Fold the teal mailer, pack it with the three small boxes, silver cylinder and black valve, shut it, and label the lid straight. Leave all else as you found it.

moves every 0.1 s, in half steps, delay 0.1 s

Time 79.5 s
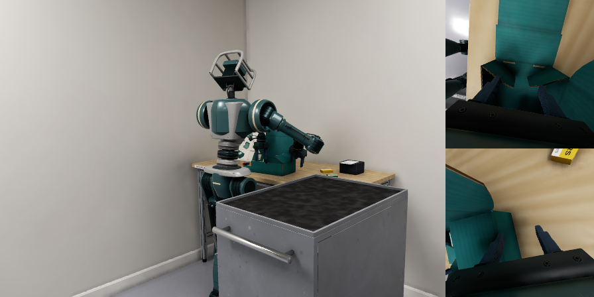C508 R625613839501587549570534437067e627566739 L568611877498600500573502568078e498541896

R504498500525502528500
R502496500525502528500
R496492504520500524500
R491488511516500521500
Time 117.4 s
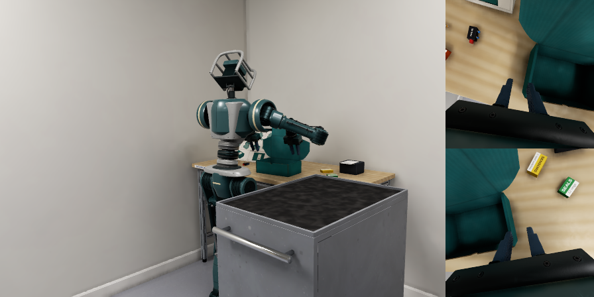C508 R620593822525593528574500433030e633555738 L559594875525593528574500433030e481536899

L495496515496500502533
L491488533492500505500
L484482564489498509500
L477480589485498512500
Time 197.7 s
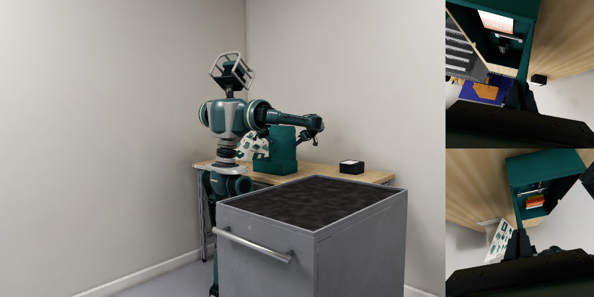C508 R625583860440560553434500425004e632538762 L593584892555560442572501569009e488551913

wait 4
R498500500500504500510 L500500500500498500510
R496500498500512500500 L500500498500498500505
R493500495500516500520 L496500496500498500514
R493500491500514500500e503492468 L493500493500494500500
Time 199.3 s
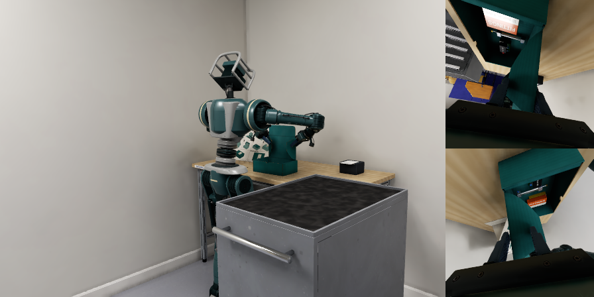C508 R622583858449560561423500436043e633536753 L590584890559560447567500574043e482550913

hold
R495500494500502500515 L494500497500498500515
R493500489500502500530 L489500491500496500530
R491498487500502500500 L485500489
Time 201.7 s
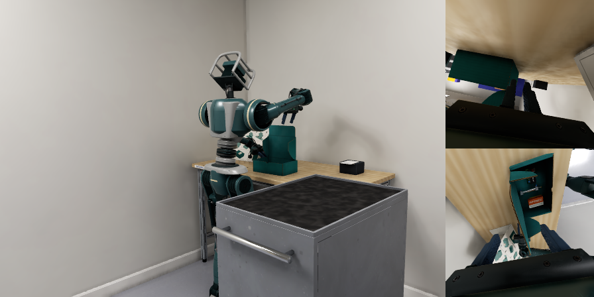C508 R609546878480596521426500432078e618500792 L582616916552547428581500559007e507561904

R425504576469496471500
R440504560475496474500
R454502545482496480500
R475500527489498487500 L502500500
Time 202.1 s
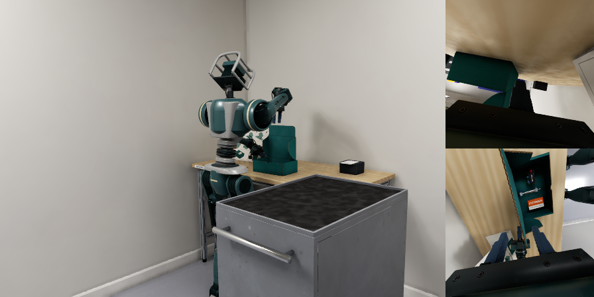C508 R596547892498600502428500430046e593501816 L582617916552547428581500559000e507561903

R489502511
hold
hold
L502500498
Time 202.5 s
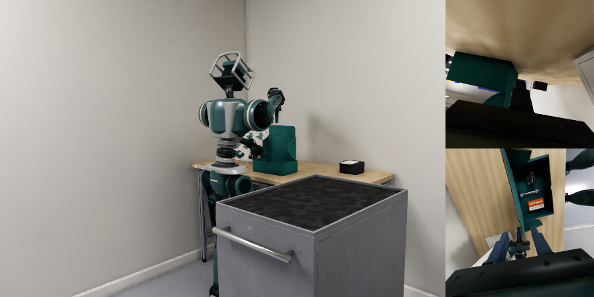C508 R595547893500600500428500430046e588502819 L582617916552547428581500559000e508561903

R494500497 L512506483500498500500
R489502493500498500500 L525510465500496500500
R491508495 L535510452
R496516498 L541508448
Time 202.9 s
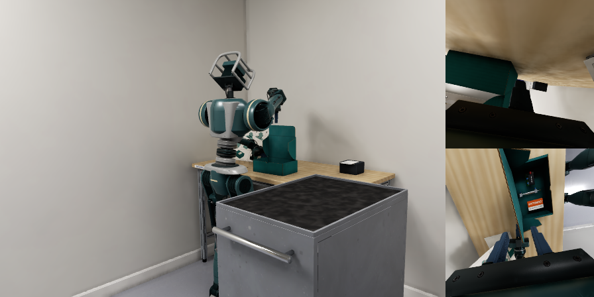C508 R593547892500600500429500430046e590501818 L586618911553547429580500560000e505563903

R500528500 L537508448
R500536500500500500494 L528508455
R500544500 L514506462
R500548500500500500495 L507504467
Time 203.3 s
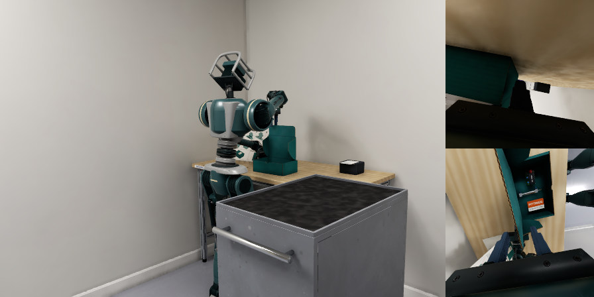C508 R593553892500600500429500430040e592503817 L592620900553547429580500560000e505566901

R500536500 L503502474
R500518500 L504500480
L503498490
hold
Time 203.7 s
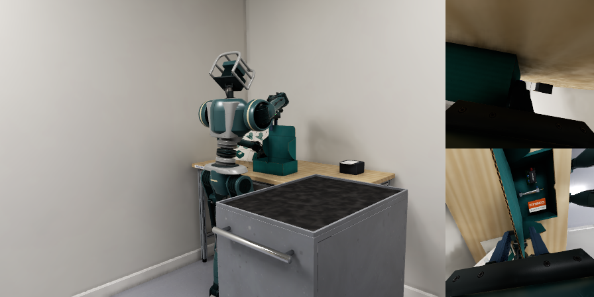C508 R593560892500600500429500430038e594506817 L593620895553547429580500560000e502568901

R500500500
R500500500500500500462
hold
hold
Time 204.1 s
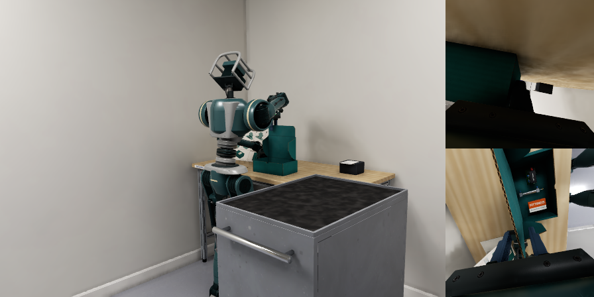C508 R593560892500600500429500430031e594506817 L593620895553547429580500560000e502568901

hold
hold
hold
hold
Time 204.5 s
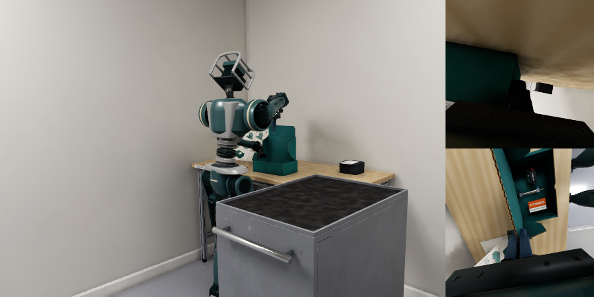C508 R593560892500600500429500430002e594506817 L593620895553547429580500560000e502568901

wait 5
R504502504507500493500
R507504507517502484500
R509506507522502478500
R509508507526500475500e523462472
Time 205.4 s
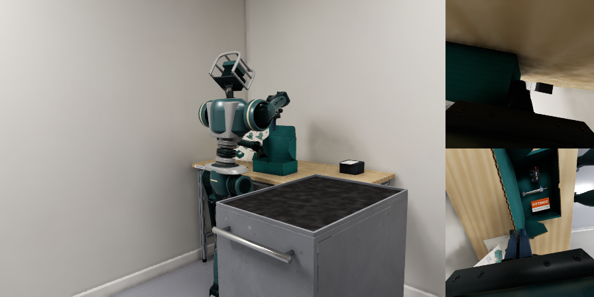C508 R594560893505600505429507430002e596504815 L593620895553547429580500560000e502568901

R511510509527500473500
R511512509529500471500
R513516509531500471500
R513516509529500471500
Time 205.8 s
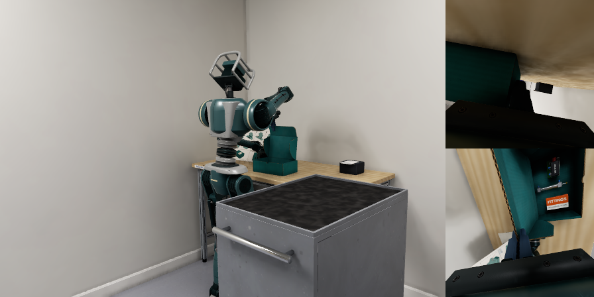C508 R595561894526593526434537434002e600494809 L593620895553547429580500560000e502568901

R513518509529500471500
R515520509529502471500
R515522509527502471500
R515524509527502473500e495516513
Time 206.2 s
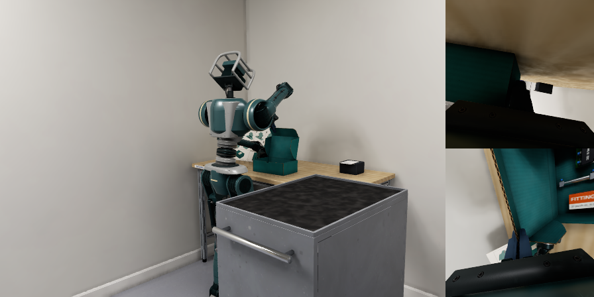C508 R597563896542580543443560444002e598490808 L593620895553547429580500560000e502568901

R515526509527502471500e510540515
R515528509525502471500e516554517
R515528509525502473500e512558519
R513528507524502476500e502552520
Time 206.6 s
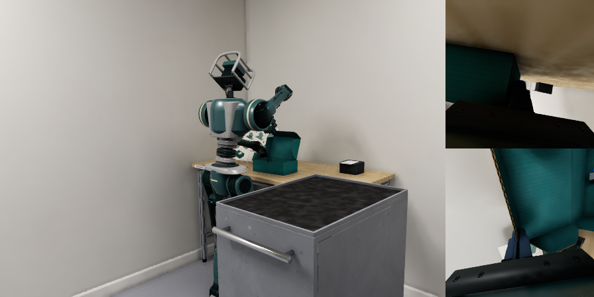C508 R599567898557559558458581459002e599496810 L594620895553547429580500560000e502568901

R513528507522502478500e498552520
R511528505520502480511e502558518
R502522498513502489500e501542512
R493518491504502498520
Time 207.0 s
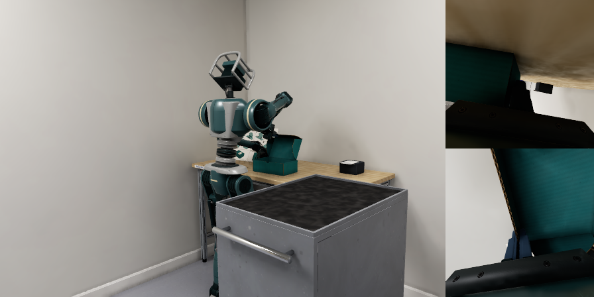C508 R601572900566535567475594476012e599508815 L593620895553547429580500560000e502568901

R486514485496502500500
R484514483494500503516
R478514478496500504500
R475512474496500504514
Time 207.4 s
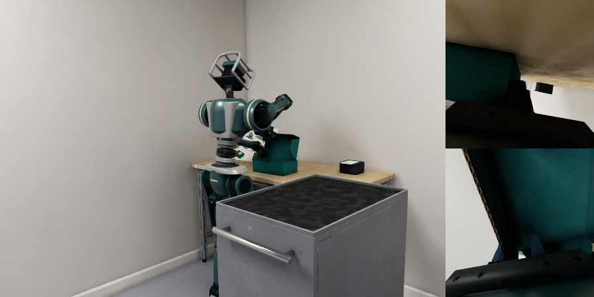C508 R598574897566535566475594475037e599509815 L593620895553547429580500560000e502568901

R464514465495500507500
R458514458493502507507
R449520449491500507500
R446524447491500509500
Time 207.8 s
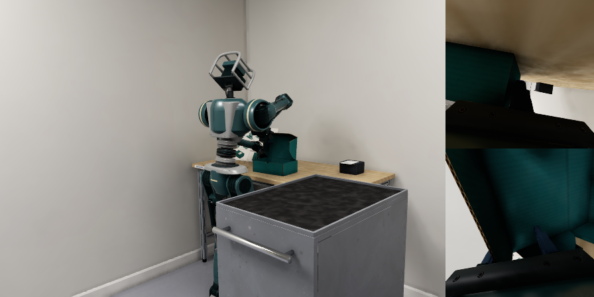C508 R591575890566539565472592473059e599508815 L593620895553547429580500560000e502568901

R444534445487500513500
R444542445481500516500 L502502502
R446554447480498518507
R449564451478498520500
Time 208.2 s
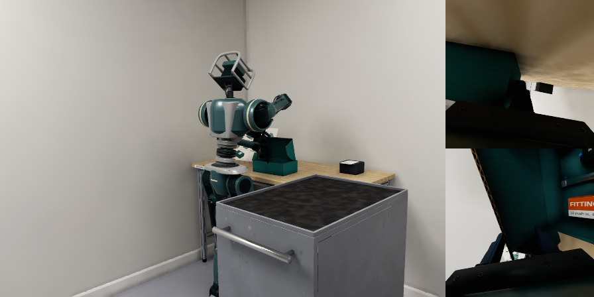C508 R580577879564545562467589469061e598509816 L593620895553547429580500560000e502568901

R456570458478498520500e495528509
R460570464480498518500e495530509
R469568471480498518500
R476564478480498518500
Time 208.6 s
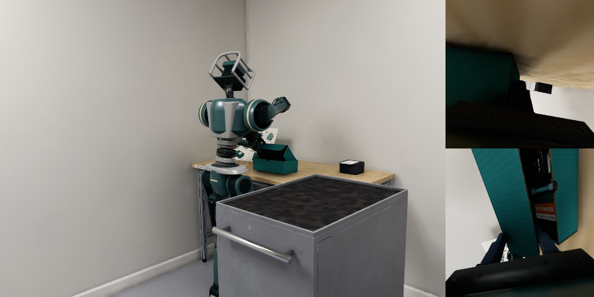C508 R569588868558558557458582460059e596514818 L594620895554547430580500561000e502568901

R484560485482498518500
R489556493483500516507
R496550496485500514500e515540492
R498546500489500511490e521548488
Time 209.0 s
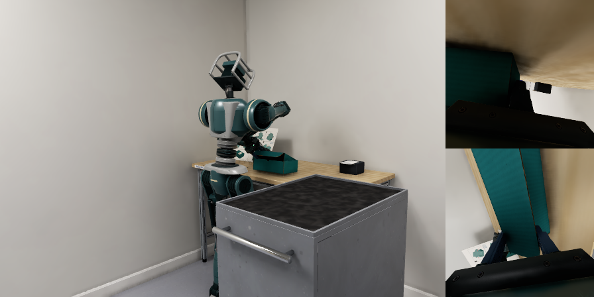C508 R564599863551570551450572452059e596520818 L594620896554547430579500561000e502568901

R504542504491500509500e517544488
R507538505493500507493
R509534507494500505500
R509532507496502504500
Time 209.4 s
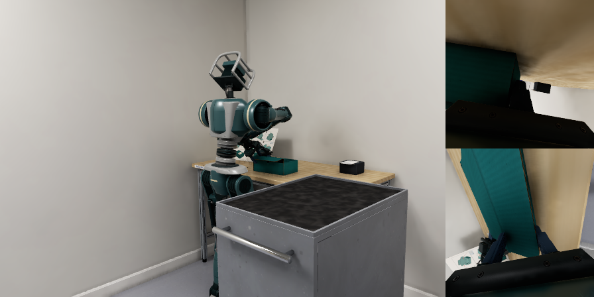C508 R561607861546576546446565447056e599528817 L594620897554547430579499561000e502567901

R511522509
R513510511498502500504
R513502511
hold
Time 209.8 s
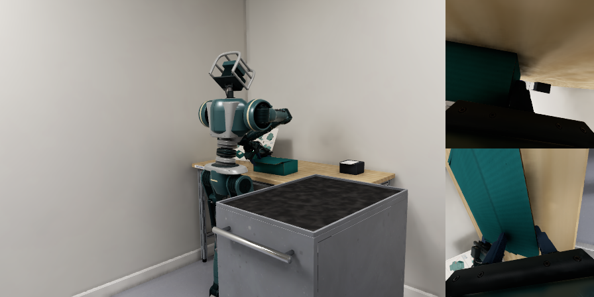C508 R561611861544578544445562445056e599531817 L594620897554547430579499561000e502567901

hold
hold
R511500507502502500518
R506498503500502500500
R502498498
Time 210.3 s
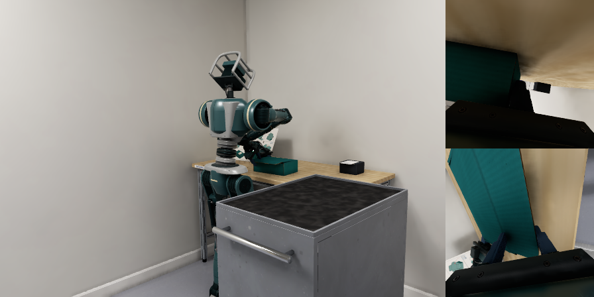C508 R561611860544578544444562445063e599531817 L594620896554547430579500561000e502567901

R495498494498500502509
R487494487496500504500
R482488484495500507500
R482472484491500509500
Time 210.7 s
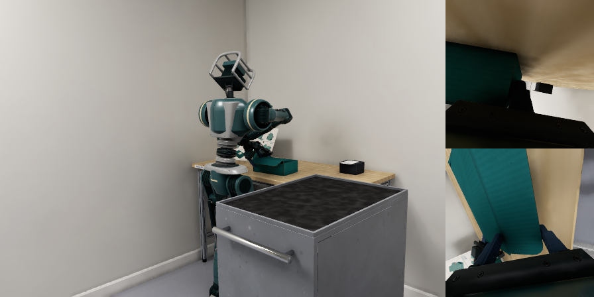C508 R560610859543579543443561444076e599530816 L594620895553547429580500560000e502568901

R489454487489500509500
R493438493491500507500
R496434496493500507500
R498438500495500507500
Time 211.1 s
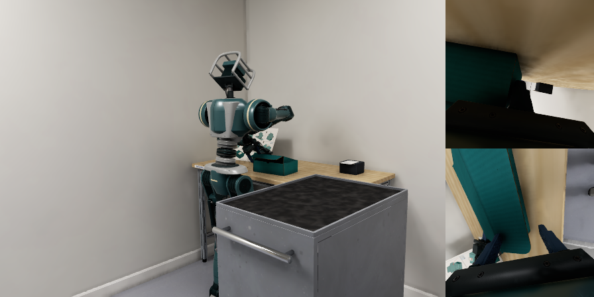C508 R557601856538584538440554441076e602525815 L593620895553547429580500560000e502568901

R502448502496500504500
R504462504
R504476504
R502488502
